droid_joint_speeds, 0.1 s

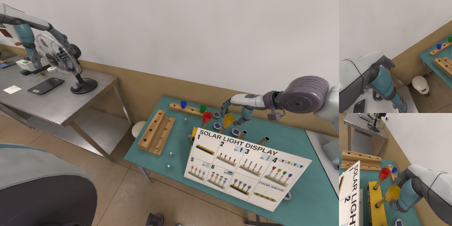R joints 107 62 -96 125 77 -48 16, 585 -130 264, 1 2 -100, 62 79 2, 40, tips 22 28 153, 34 91 155, 9 86 153. L joints 10 68 55 115 79 -104 7, 441 627 498, 0 0 -100, -100 -1 0, 119, tips 21 14 152, 30 -130 154, 6 -130 154. Torso joints 520. Base. Camera 159 27 691, 62 23 -75, 35 -94 0

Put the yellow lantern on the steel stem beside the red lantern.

[-0.04, 0.01, -0.01, -0.01, -0.04, 0.03, 0.00, 0.79, 0.000, 0.000, 0.000, 0.000, 0.000, 0.000, 0.000, 0.000, 0.000, 0.00, 0.00, 0.00, 0.00, 0.00, 0.00, 0.00, 0.00, 0.000, 0.000, 0.000, 0.000, 0.000, 0.000, 0.000, 0.000, 0.000, 0.000, 0.000, 0.000, 0.00]
